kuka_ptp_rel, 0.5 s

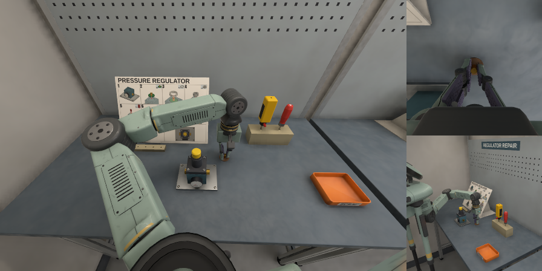R joints -25 99 79 117 77 96 107, 575 -239 25, 0 0 -100, -34 -94 0, 12. Torso joints 597. Base. Camera 235 -27 484, 70 -24 -67, -32 -95 0

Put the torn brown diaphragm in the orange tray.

PTP_REL {A1 0.24, A2 0.75, A3 -1.12, A4 -0.60, A5 -1.13, A6 0.76, A7 0.04}
GRIP(8.2)
